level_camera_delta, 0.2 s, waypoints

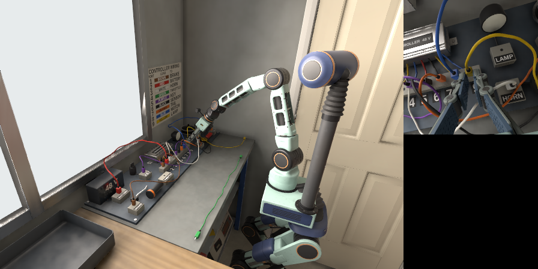R -48 589 1263, -54 81 22, 38 0 92, 12. Base. Camera 678, 1 40 91, 100 -3 0

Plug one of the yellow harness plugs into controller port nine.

R495512504500500500488 B500500500
